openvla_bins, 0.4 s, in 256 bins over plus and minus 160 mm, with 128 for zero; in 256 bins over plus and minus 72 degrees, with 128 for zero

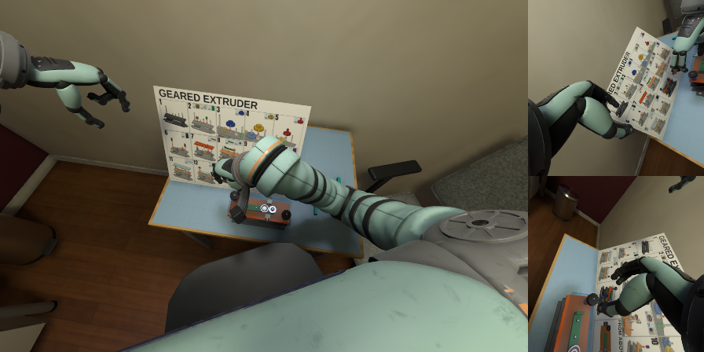R -80 23 462, -3 48 88, -77 -57 28, 45, tips 12 11 104, 20 68 105, 5 68 105. L -282 -114 356, -4 47 88, -62 68 -39, 25, tips 13 -13 105, 13 -65 106, 5 -36 62. Base. Head -17 55. Camera 611, 4 -47 -88

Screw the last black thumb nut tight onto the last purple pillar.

129 118 103 129 113 102 144 128 128 128 128 128 128 128 128 128 128 128 128 128 128 128 78 128 128 128 128 128 128 128 128 128 128 128 128 128 128
